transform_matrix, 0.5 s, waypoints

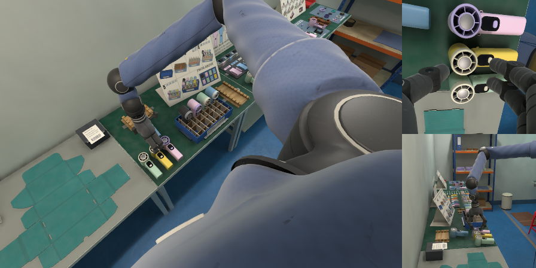R 629 -175 918, -13 -2 -99, -99 -10 13, 56, tips 0 -40 177, 15 39 178, -15 38 178. Base. Camera 114 -50 1718, 42 -36 -83, -64 -77 0
matrix: 0.097 -0.987 -0.131 0.629 -0.995 -0.095 -0.016 -0.175 0.004 0.132 -0.991 0.918; gripper: 0.056; thumb: 0.000 -0.040 0.177; index: 0.015 0.039 0.178; middle: -0.015 0.038 0.178
base: 0.000 0.000 0.000

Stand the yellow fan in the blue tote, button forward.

matrix: 0.097 -0.986 -0.133 0.636 -0.995 -0.096 -0.015 -0.176 0.002 0.134 -0.991 0.870
base: 0.000 0.000 0.001
